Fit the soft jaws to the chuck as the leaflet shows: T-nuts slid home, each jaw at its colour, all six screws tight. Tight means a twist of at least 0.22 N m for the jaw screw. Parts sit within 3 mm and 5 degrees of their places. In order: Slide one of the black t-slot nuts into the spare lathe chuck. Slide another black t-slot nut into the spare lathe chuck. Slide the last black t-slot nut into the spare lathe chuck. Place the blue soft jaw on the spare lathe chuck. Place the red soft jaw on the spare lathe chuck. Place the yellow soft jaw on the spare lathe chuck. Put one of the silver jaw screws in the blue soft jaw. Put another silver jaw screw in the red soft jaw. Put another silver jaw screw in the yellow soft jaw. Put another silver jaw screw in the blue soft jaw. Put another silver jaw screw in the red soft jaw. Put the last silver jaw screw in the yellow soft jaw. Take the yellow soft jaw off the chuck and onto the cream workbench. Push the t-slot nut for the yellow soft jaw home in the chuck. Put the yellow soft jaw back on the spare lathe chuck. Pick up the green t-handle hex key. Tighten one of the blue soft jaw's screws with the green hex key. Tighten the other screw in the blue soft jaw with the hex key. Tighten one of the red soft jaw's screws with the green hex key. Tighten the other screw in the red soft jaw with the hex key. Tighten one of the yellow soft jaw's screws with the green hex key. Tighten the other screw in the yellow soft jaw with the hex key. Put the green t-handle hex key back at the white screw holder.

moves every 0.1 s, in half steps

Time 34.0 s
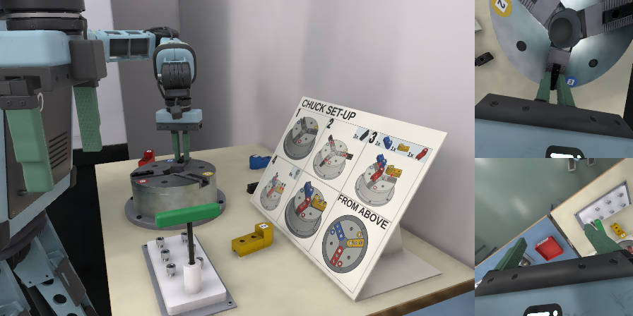C518 R460532343500600500500500600110e395473301 L463580491500600500401500515013e444506563

hold
hold
L502500498500500500514
L502500500
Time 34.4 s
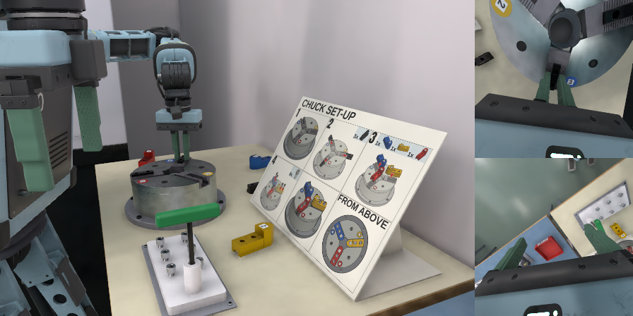C518 R459532343500600500500500600110e395473301 L463579490500600501401500515021e444506562

L500500502
L500496502
L500486502
L502472502500502500508
